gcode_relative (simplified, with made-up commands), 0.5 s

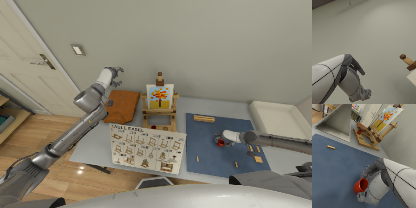R 362 -482 44, 0 0 -100, 70 71 0, 35, tips 14 22 134, 26 73 135, 7 74 135, -11 43 71. L 663 129 418, 71 -38 -60, -54 26 -80, 28, tips 14 -20 134, 16 -82 135, 7 -47 80, -11 -44 71. Base. Camera 129 -9 825, 62 -6 -78, -11 -99 0

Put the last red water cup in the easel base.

T1 G91 G1 X10.3 Y11.9 Z20.0 A-1.3 B0.5 C3.9 S18.4
T1 M100 (thumb) -0.2 5.7 -1.3
T1 M100 (index) 0.0 -2.0 0.0
T1 M100 (middle) 0.0 -2.8 -1.2
T1 M100 (ring) 0.0 0.1 -4.3
T2 G91 G1 X0.0 Y0.0 Z0.0 A0.0 B0.0 C0.0 S28.4
